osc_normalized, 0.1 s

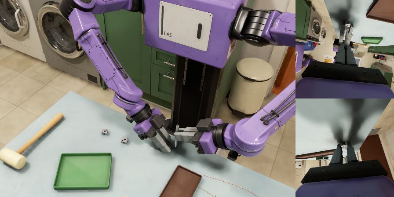R 467 123 21, 2 71 -71, -100 2 0, 18. L 468 163 105, -3 -87 -50, 100 -3 -1, 7. Camera 993 356 764, -63 -37 -68, -50 86 0

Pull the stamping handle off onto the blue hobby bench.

[0.000, 0.000, 0.000, 0.000, 0.000, 0.000, 1.00, 0.000, -0.002, -0.001, 0.000, 0.000, 0.000, 1.00]
